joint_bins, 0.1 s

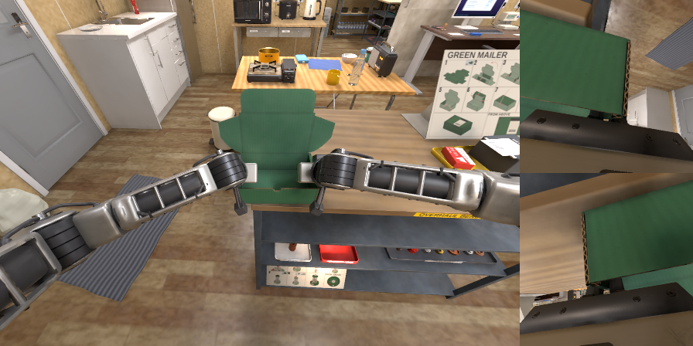R joints 65 42 -88 108 25 -70 80, 528 -152 878, 68 -1 -74, 3 100 0, 10. L joints 48 22 -68 99 14 -80 66, 533 58 875, 68 -1 -74, 1 100 0, 9. Torso joints 427. Base. Head 0 46. Camera 119 0 1302, 70 0 -71, -1 -100 0

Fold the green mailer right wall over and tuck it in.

128 128 128 128 128 128 128 17 128 128 128 128 128 128 128 0 128 128 128 128 128 128
